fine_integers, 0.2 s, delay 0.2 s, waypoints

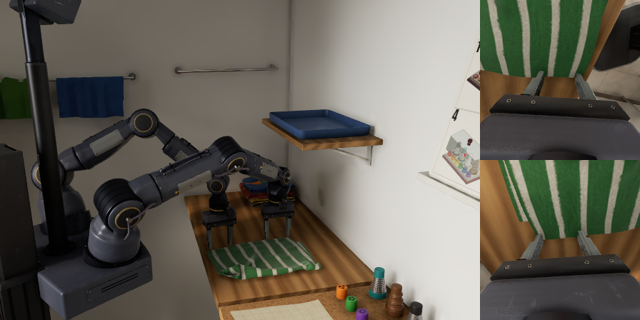R 657 -258 26, 1 0 -100, -84 54 0, 70. L 462 -159 26, 0 0 -100, -91 40 0, 62. Base. Camera -507 -1202 729, 69 67 -27, 69 -72 -1
65718,-25815,2594,-14969,27557,-29,6985,46249,-15931,2621,17142,-26318,-2,6198,0,0,0

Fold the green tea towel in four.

65764,-25776,1994,-14954,27638,-20,6986,46273,-15891,1972,17291,-26227,19,6198,45,8,1
